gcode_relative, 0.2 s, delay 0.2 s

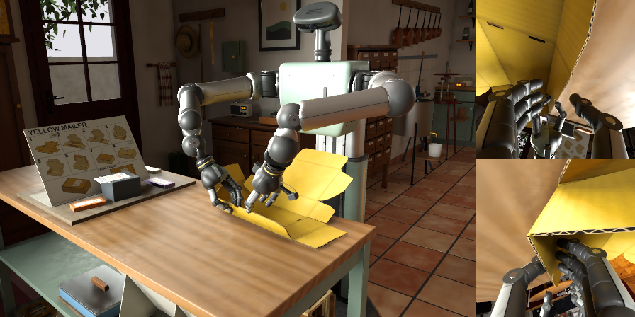R 553 -33 48, -15 55 -82, -96 13 27, 2, tips 0 -14 145, 23 11 147, 0 7 147, -23 9 146. L 576 87 93, -19 -53 -82, 98 -2 -22, 43, tips 0 32 145, 23 -29 147, 0 -29 146, -23 -29 146. Base. Camera 1420 765 510, -72 -64 -25, -66 75 -3

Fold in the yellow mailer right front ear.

T1 G91 G1 X-0.3 Y0.5 Z-1.4 A0.0 B0.0 C0.0 S0.2
T1 M100 (thumb) 0.0 10.3 -3.5
T1 M100 (index) 0.0 -4.5 -2.1
T1 M100 (middle) 0.0 -6.9 -1.0
T1 M100 (ring) 0.0 -0.6 -1.3
T2 G91 G1 X-5.9 Y44.4 Z4.4 A0.1 B-5.1 C-2.5 S50.6
